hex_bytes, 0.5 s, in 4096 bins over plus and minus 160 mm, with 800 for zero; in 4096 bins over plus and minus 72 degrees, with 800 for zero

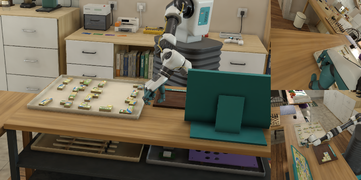R 104 655 1571, 0 100 0, -87 0 -48, 23, tips 17 21 106, 17 74 108, 6 44 74, -10 40 66, -21 39 59. Base. Camera 708, 1 35 94, 100 -3 0

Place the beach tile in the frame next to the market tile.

8008007FE800800800C2380080080080080080080080080080080080080080080087E9B4736
